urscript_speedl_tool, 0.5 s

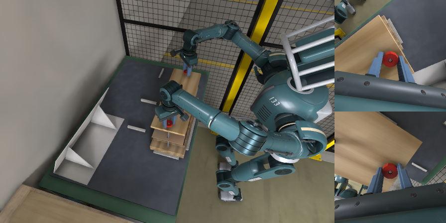R 120 713 830, 0 100 0, -43 0 90, 32. L 18 712 480, 0 100 -1, -88 -1 -47, 33. Base. Camera 985, 1 79 61, 100 -1 0

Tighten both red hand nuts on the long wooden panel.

speedl(in_tool([0.000, 0.001, 0.000, 0.00, 0.00, 0.59]), a=5) # right
rq_move(255) # right
speedl(in_tool([0.000, 0.000, 0.000, 0.02, 0.00, 0.59]), a=5) # left
rq_move(255) # left
set_base([0.000, 0.000, 0.000])
